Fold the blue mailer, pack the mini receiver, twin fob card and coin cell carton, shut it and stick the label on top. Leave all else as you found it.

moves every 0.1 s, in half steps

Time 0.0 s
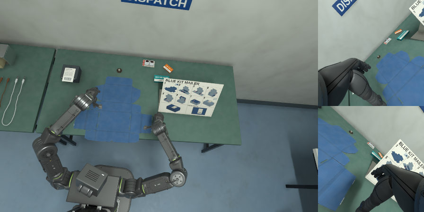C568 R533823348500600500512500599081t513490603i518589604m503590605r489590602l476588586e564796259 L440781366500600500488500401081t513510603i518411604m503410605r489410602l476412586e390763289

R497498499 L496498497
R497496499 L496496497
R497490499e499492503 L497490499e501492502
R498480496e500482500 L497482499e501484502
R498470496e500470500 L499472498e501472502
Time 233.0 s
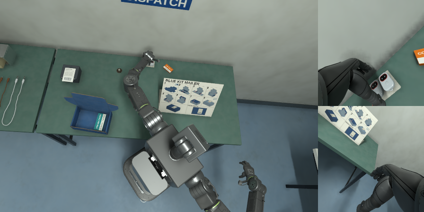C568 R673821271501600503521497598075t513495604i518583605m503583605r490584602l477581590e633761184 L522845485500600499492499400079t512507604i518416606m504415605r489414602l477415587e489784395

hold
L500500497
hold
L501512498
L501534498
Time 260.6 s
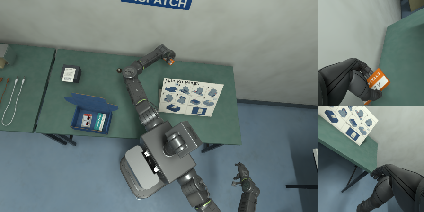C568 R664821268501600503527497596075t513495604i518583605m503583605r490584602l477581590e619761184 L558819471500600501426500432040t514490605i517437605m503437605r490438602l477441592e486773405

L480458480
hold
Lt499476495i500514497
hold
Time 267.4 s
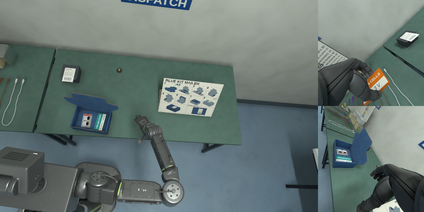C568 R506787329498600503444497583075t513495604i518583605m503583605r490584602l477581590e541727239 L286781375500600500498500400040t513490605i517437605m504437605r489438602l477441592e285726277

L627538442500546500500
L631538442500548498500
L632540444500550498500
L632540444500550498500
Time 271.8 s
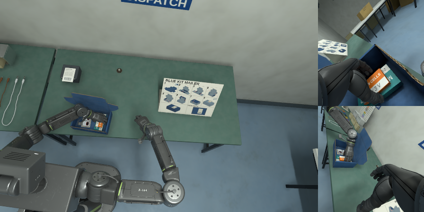C568 R507787328498600503444497583075t513495604i518583605m503583605r490584602l477581590e541727239 L437849350500600500401500513062t513499605i518425606m503425606r489425602l477425591e358789310

hold
Ll500499500
Ll500499500
L496498499l500498500
hold
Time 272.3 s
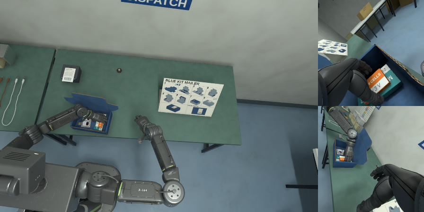C568 R507787328498600503444496583075t513495604i518583605m503583605r490584602l477581590e541727239 L437849350500600500401500513064t513499605i518423606m503423605r490422602l477422591e358789310

hold
L496498499
hold
L496498499
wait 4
L496498499
hold
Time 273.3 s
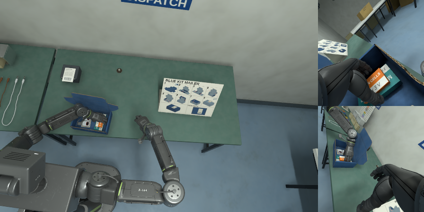C568 R507787328498600503444497583075t513495604i518583605m503583605r490584602l477581590e541727239 L436849350500600500401500513064t513499605i518423606m503423605r490422602l478423591e358789310

hold
hold
R470492516506504503500t500504500i500496500m500497500r500497500l500497501 L497478496
R440486536513506506500t500509500i500490500m500491500r500491500l500491502 L498460498500498500500t500499500i500502500m500503500r500502500l499503501
R418482552519510507500t500513500i500487500m500488500r500487500l500487502 L498458498501486494500t500496500i500504500m500505500r500504500l499505501
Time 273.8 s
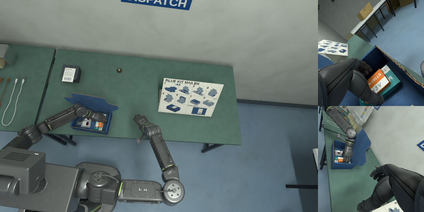C568 R503786331497600505445494584067t513499604i518579605m503580605r490580602l478575592e542728241 L436847350500600500401500513064t513499605i518423606m503423605r490422602l477424591e356788310

R409480557521510509500t500512500i500487500m500488500r500487500l499490500 L498472500500474486500l499505501
R407480557522512511500t500512500i500489500m500488500r500488500 L496486501499464480500t500496500i500504500m500505500r500504500l500502499
R407478555522510511500t500505500i500497500m500499500r500494500l499500499 L498492500499460478500t500496500i500504500m500505500r500504500
R407478555522510511500t500501500i500499500m500499500r500499500l500501500 L498496498502462482500i500504500m500505500r500504500
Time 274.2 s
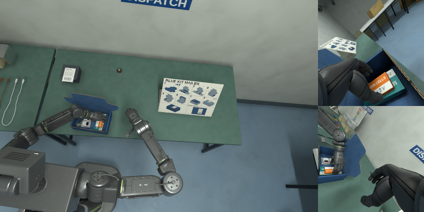C568 R489784341492598517451482585040t513513604i518565605m503566605r490565602l477565592e541737250 L436843350509600501400509496053t513495605i518428606m503429606r490427602l477430592e351791306

R407478557522510511500t500499500i499500500m500499500r500498500 L498496498502470484500t500496500i500504500m500505500r500505500l499503499
R407480557522512511500t500507499i500495499m500496499l500499500 L498496498501480490500t500496500i500504500m500505500r500505500l500505500
R409482557522512511500t500502500i500498500m500498500r500498500l500499500 Lt500496500i500504500m500505500r500505500l500506500
R407482557522512511500t500504500i500498500m500499500 Lt500496500i500505500m500506500r500505500l500506500
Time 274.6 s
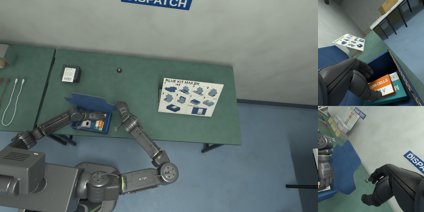C568 R474780351488595528458469585035t513516604i518563605m503565605r490564602l477565592e538748261 L436843350515599503403515483043t513490605i518433606m503435606r490433602l477434591e349793302

R407482557521512509500t501510499i500495500m500497500 Lt500496500i500505500m500505500r500505500l500506500
R407484555521512509500t500501500i500499500m500500501 Lt500496500i500506500m500506500r500505500l500505500
R407486555521512509500t500498500i500501500m500499500e438574575 Lt500495500i500506500m500506500r500506500l500505500
R407492555522512511500e429572572 Lt500495500i500506500m500506500r500506500l500505500
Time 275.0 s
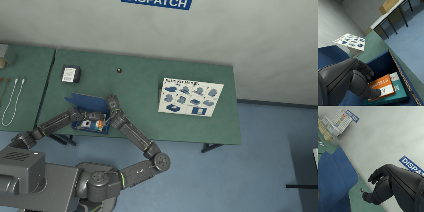C568 R461778359485591538464459584030t513520604i518560605m503564605r490564602l477565592e530760274 L436843350515599503403515482034t513486605i517439606m503441606r490438602l477440591e349793302

R407496555523510509500 Lt500495500i500506500m500506500r500506500l500505500
R407500555521510509500 Lt500495500i500506500m500506500r500506500l500505500
R412502550521510509500 Lt500494500i500506500m500506500r500506500l500504500
R436502535515508506500 Lt500494500i500506500m500505500r500506500l500504500
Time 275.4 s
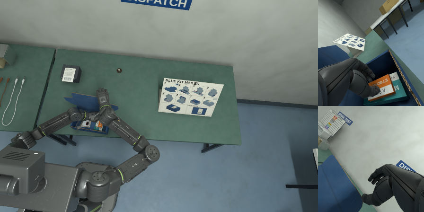C568 R447777369483585550472447580035t513516604i517563605m503564605r490564602l477565592e517771284 L436843350515599503403515482020t513481605i517446606m504449606r490446603l477446591e349793302

R462502519 Lt500494500i500506500r500506500l500504500
Lt500494500
L502500498t500494500
L502512498
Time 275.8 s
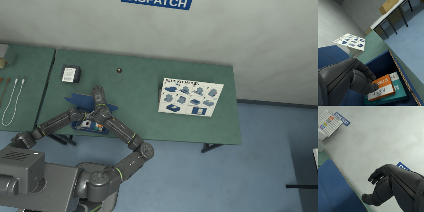C568 R440777373483582555475443578035t513516604i517563605m503564605r490564602l477565592e512775287 L436843350515599503403515482007t513473605i517453606m504453606r490452603l477451591e349793302

L500524498t500494498i500503499m500502499
L500534498t499497500i500500499m500500499
L498534498
L500526498m500499500
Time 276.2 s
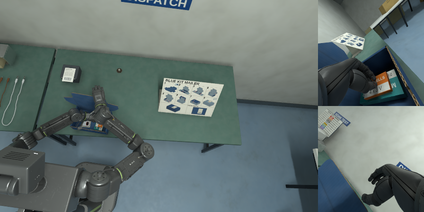C568 R440777373483582555475443578035t513516604i517563605m503564605r490564602l477565592e512775287 L436847350515599502403516482002t513468604i517454605m504453605r490452603l477451591e350794301

Li500499501
Lt500502500
hold
Lt500504501
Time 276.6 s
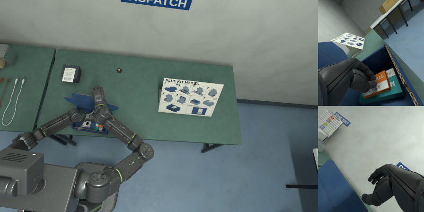C568 R440777373483582555475443578035t513516604i517563605m503564605r490564602l477565592e512775287 L436848350515599503403516482000t513465603i517453606m504453605r490452603l477451591e351794301

R502500500 Lt500505501
hold
Lt499506502
R502500500
Lt499506502
L499512496
Lt499507502
hold
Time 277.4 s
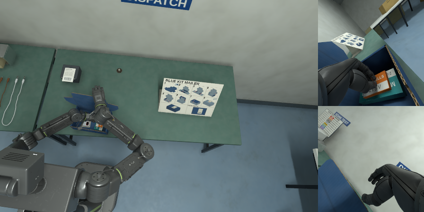C568 R440778373483582555475443578035t513516604i517563605m503564605r490564602l477565592e512775287 L436848350515599503403516482001t513467604i517453606m504453605r490452603l477451591e351794301

R502498500
Lt499508502
R501504496
R499514490 Lt499508503
R498534488 Lt499509503
R499554494
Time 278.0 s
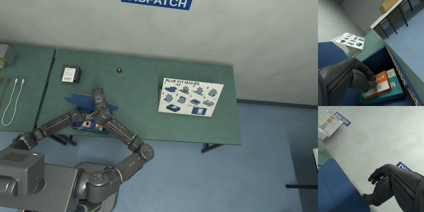C568 R440779372483582555475443578035t513516604i517563605m503564605r490564602l477565592e512776285 L436847350515599503403516482001t513467604i517453606m504453605r490452603l477451591e351794301

R500570502
R501578506 Lt499510502
R503568504508500503500
R502544498523500509500e484544454 Lt499511502
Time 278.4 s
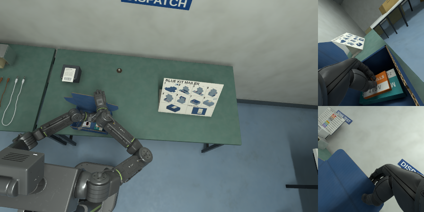C568 R440791372482581555475442578035t513516604i517563605m503564605r490564602l477565592e510781281 L436847350515599503403516482001t513467605i517453606m504453605r490452603l477451591e351794301

R503518492536500513500
R502504488544500514500
R504500487548500514500
R502500488549502516500 Lt499511501
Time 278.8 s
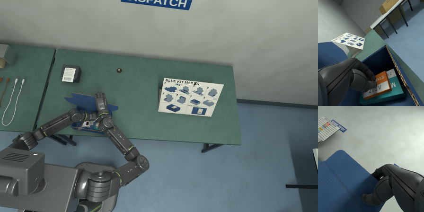C568 R441792372477569569479427565035t513516604i517563605m503564605r490564602l477565592e505790270 L436847350515599503403516482002t513467605i517453606m504453605r490452603l477451591e351794301

R502500488549502516500
R504502487549502516500 Lt499512502
R506508485548502514500
R508516485546502512500e275542432
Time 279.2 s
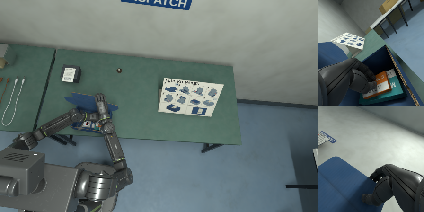C568 R440790371471541586488409539035t513515604i517563605m503564605r490564602l477565592e481804255 L437847350515599503403516482002t512468604i517453606m504453605r490452603l477451591e351794301

R508518483546502514500e312514465
R508514485549502516500e370498494
R508512487542504514500t499505500i500499500m500495500r500495500l500495500e422494507
R509512491t499510500i500499500m500489500r500489500l500489500e467496507 Lt500513503
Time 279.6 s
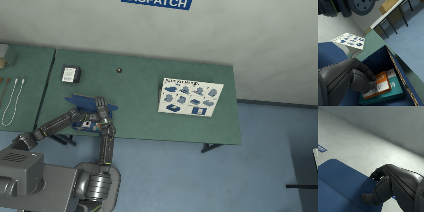C568 R441792368469517593494401516037t514516604i518569605m503563605r490563602l477564592e457806251 L436847350516599503403516482002t512467604i517453606m504453605r490452603l477451591e351794301

R507514493513504504500t499511500i500499500m500488500r500488500l500488500e492500501
R505516493502502502500t498511500i500500499m500501500l500490500e507502495 Lt500513503
R503520494t498509500m500498499r500501499l501503500e511502492
R503524494498500500500t499508498i500495500m500495498e511502492 Lt500514503
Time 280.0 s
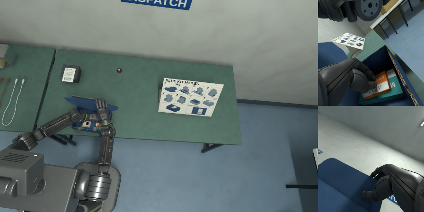C568 R441793367470512595496401511033t515521605i518572605m503561606r489558603l475554592e457806250 L436847350516599503403516482002t512467604i517453606m504453605r490452603l477451591e351794301

R501524496496500501500t499514495i499489500m500491498e511502492
R501526496t500517493i499485500m501488497r501496499e511502492
R501528496496502499500i499485499r501497499l500499500e511502492
R501528496494502499500t499509496e513502490 Lt501514502
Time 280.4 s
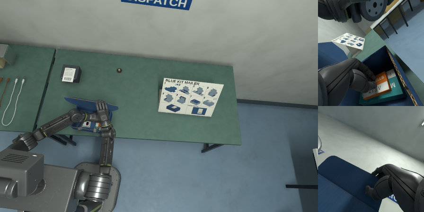C568 R441796365470513594496401513015t515536600i518571605m504557605r490559602l477560592e459806249 L437847350516599503403516482002t512468604i517453606m504453605r490452603l477451591e351794301

R501524496t499503498m500494498r500498500e513500490
R501522496494500499500t499503499i500487499m500495499r500499500l500499500e515500490 Lt502513502
R499518492t500499501i500490500m500497500r500500501e513500490
R496516488t499489504i500496500m500504501r500504501l500504500
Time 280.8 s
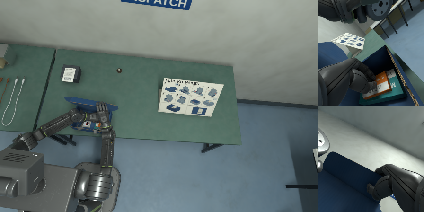C568 R441799363470516594495401516004t514541599i518562604m504552604r490557602l477558592e461806247 L437847350516599503403516482003t512468604i517453606m504453605r490452603l477451591e351794301

R496514484498500500500t498477506i500502501m500510501r500507501l500508500
R494512483t498475505i500504501m500510501r500508500l500509500
R494510483m500510500r500505500 Lt502512503
R493510481
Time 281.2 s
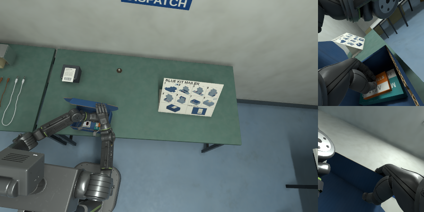C568 R441801361470517594495401516033t512519604i517567605m504561605r490565602l477566592e461806244 L437847350516599503403516482003t512468604i517453606m504453605r490452603l477451591e351794301

R493510481m500503500e502500484
R491510481e506500483
R491518481498500498500i501496500e508500483
R493530479494500497500i501495500e505498479 Lt502511503
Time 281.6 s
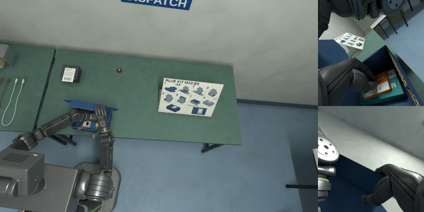C568 R439803357470517594495402517041t512513605i517569605m504566605r490566602l477568592e462806241 L437847350516599503403516482003t513468604i517453606m504453605r490452603l477451591e351794301

R495544480489500495500i501494500e503498481
R498554488487502496500e502498488
R500560500483502494500i500493500e504500499
R504562512481502495500m500496500 Lt502512502
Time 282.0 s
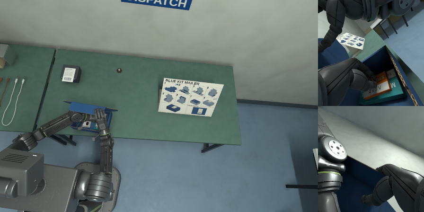C568 R439808354470522593493402521045t512513605i519572605m504570606r490569603l477568592e462805238 L436847350516599503403516482002t512467605i517453606m504453605r490452603l477451591e351794301

R504564518481500495500i499486500m500492499
Ri499481500m500488499r500491499
Ri499480499m500483498l500494500 Lt504511501
Rm500488498r500488499 Lt504511501
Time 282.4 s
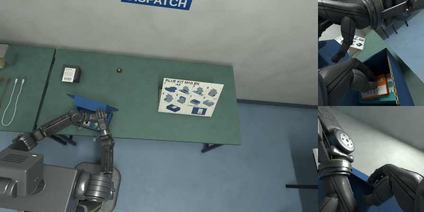C568 R439816355471530591491405528037t512513605i518559605m504567605r489569602l477568592e463806240 L436847350516599503403516482004t513470605i517453606m504453605r490452603l477451591e351794301

Ri500503500m500491498r500491499l500499500 Lt503510501
Ri500508501r500493499l500501500
Ri500508501m500497500 Lt502509502
Ri500505500m500499500 Lt502508502
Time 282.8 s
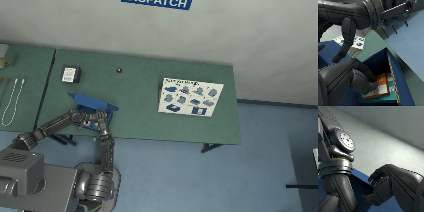C568 R439816356471530591491405529036t512513605i518563606m504560604r490563601l477567592e463806240 L436847351515599503403516482005t513470604i517453606m504453605r490452603l477451591e351794301

Rm499501500r500497500 B500501499
R502502502m499502500r500498500 L501514494500498500500t501507502 B501503497
R504502499498498500500m499503501 L503514494 B501506495
R506502499m500504501r500498500 L503514493500496500500t501506502 B502508493
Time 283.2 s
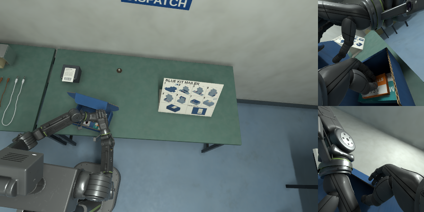C568 R439816356471530591491405529037t512513605i518565605m503561604r490564602l477568592e463806240 L436847351515599503403516482005t513470604i517453606m504453605r490452603l477451591e350794302

R506500499500496500500m501504501r500498500 L505514491500496500500t501505502 B502510491
R506500499500494500500r500498500 L507514491500494500500 B503512489
R508500499500494500500r500498500 L509514491500494500500t501505502 B503514488
R508502497500492500500r500499500 L509514490500494500500 B503515487
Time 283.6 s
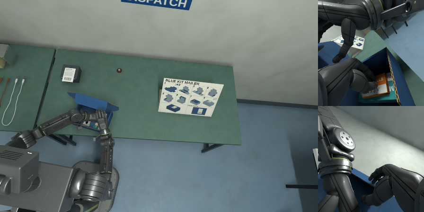C568 R439816356472531591491405529040t512513605i518565605m504565605r490565602l477568592e461806240 L436847351515599503403516483003t513469604i517453606m504453605r490452603l477451591e348794305

R508502497500492500500 L508514490500494500500 B503515486
R509500496498492500500 L508514490500492500500t500506502 B504515486
R511500496498492500500 L510514490500492500500 B504515487
R509500496 L510514490 B503514487
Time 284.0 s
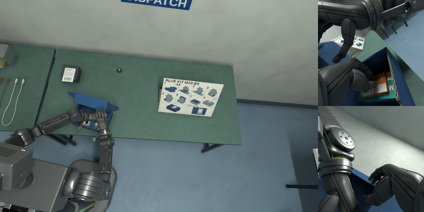C568 R439816356472531591490405529040t512513605i518565605m504565605r489566602l477568592e458805240 L436847351515599503403516483002t514467605i517453606m504453605r490452603l477451591e345795308

R509502496500494500500 L508514492498494500500 B502513488
R507502496500494502500r500498500 L508514492500494500500t499507501 B502511489
R507502496500494502500 L506514492500494500500 B502510491
R508500498 L506514492 B502508493
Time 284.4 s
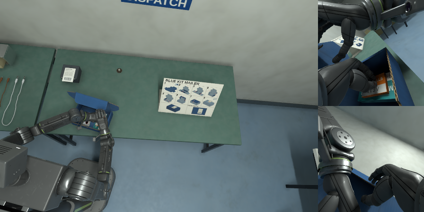C568 R439817356472530591491405529040t512513605i518565605m504565605r490566602l477568592e456805240 L436847350515599503403516483002t513467604i517453606m504453605r490452603l477451591e343796310

L505514495500496500500t500507502 B502506495
R504500501500498500500 Lt500508502 B501503497
hold
R502502499
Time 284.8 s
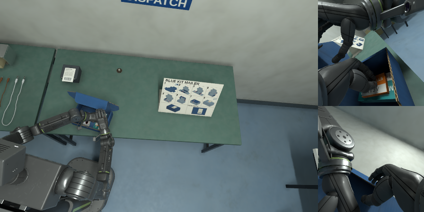C568 R439816356472530591491405529040t512513605i518565605m504565605r490567602l477568592e456805240 L436847350516599503403516482002t513468604i517453606m504453605r490452603l477451591e343797311

Rr500497499
hold
R501502502498500501500
Rr499496500
hold
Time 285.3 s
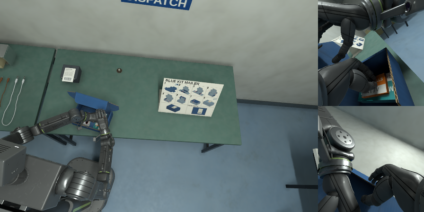C568 R439816356471531591491405529040t512513605i518565605m504566605r489567602l477568592e456805240 L436847350515599503403516482003t512468604i517453606m504453605r490452603l477451591e343797311

Lt500506502
R502502501
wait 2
R509494481r500496499 L502504501
R517486462500500500500r500495499 L502508501
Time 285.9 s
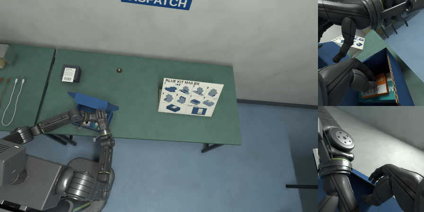C568 R439816355471531591491405529040t512513605i518565605m504566605r489566602l477568592e457805239 L436847350515599503403516482003t513468605i517453606m504453605r490452603l477451591e343797311

R521482447 L502514499
R524480442498500501500r501497500 L499518498t500506501
R524484450487500497500
R524488465473502493500r500501500 Lt499505500
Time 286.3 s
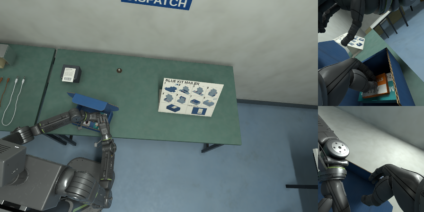C568 R443813346472535589489406533040t512513605i518565605m504566605r490562602l477568592e460803230 L436847350515599503403516482003t513468605i517453606m504453605r490452603l477451591e343797311

R523492477464502489500r500503500
R523494484458504489500
R523496484458504489500
R523494486456504489500
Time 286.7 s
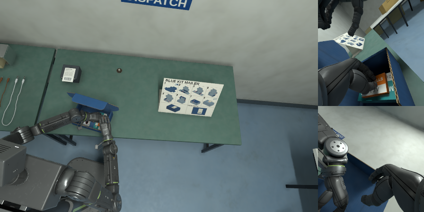C568 R447813343476556579485417554040t512513605i518565605m504566605r490565602l477568592e473798225 L436847350515599503403516482003t513469604i517453606m504453605r490452603l477451591e343797311

R521494486458502489500
R521494486456502489500
R522494488456502489500
R522494488455504487500 Lt499505502
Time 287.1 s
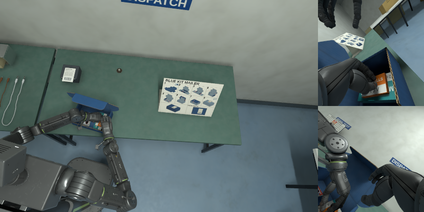C568 R450813340481575564481434572040t512513605i518566605m504566605r490565602l477568592e492789227 L436847350515599503403516482003t513469604i517453606m504453605r490452603l477451591e343797311

R522496488455504487500 Lt499504502
R522496488455502487500
R524496489455502487500
R522496490455502487500
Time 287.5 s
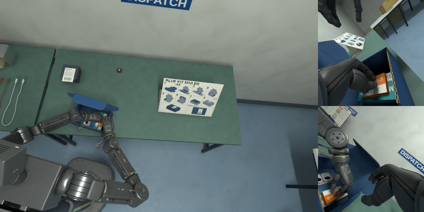C568 R454812338488589544479455587040t512513605i518566605m504566605r490565602l477568592e506778236 L436847350515599503403516482003t513468604i517453606m504453605r490452603l477451591e343797311

R523496492455504487500
R523496494456502491500t500497500i500502500m500502500r500503500l500502500
R530500513465504507500t500493500i500506500m500507500r500507500l500504501
R542504532476506525500i500506500
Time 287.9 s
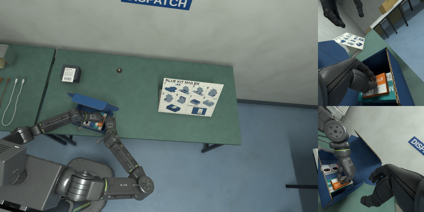C568 R458812337491597523480476595047t512509605i518569605m504569605r490570602l477571592e512770244 L436847350515599503403516482003t513468604i517453606m504453605r490452603l477451591e343797311

R550508549486510539500
R554510556491512546500m500501500l500502499
R557512557492514548500
R557512557493514550500
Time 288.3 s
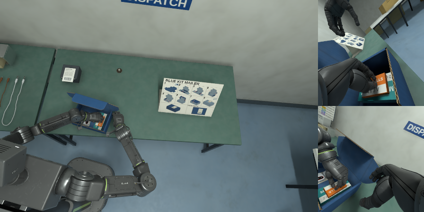C568 R466814345468593518491478597053t512506605i518572605m504572605r490572602l477573592e514767248 L436847350515599503403516482003t513468604i517453606m504453605r490452603l477451591e343797311

R557514557493514550500
R557514557494514549500 Lt499504501
R555516560494514547500
R553516560494516547500
